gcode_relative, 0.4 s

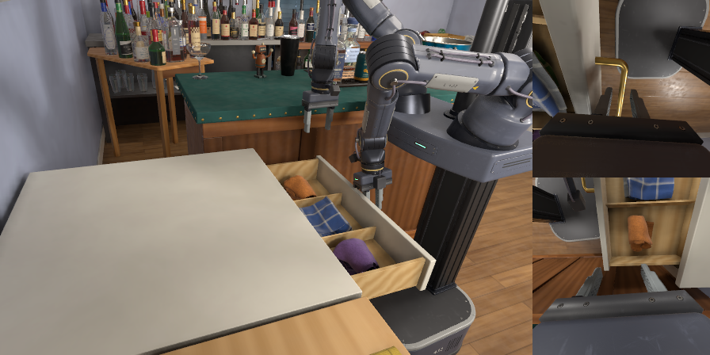R 322 -242 886, 0 3 -100, 100 -2 0, 70. L 238 -2 697, -7 21 -97, -99 5 9, 32. Base. Camera 941 679 1301, -37 -79 -49, -91 41 4

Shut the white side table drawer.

T2 G91 G1 X0.3 Y0.2 Z0.2 A0.0 B0.0 C0.0 S0.0
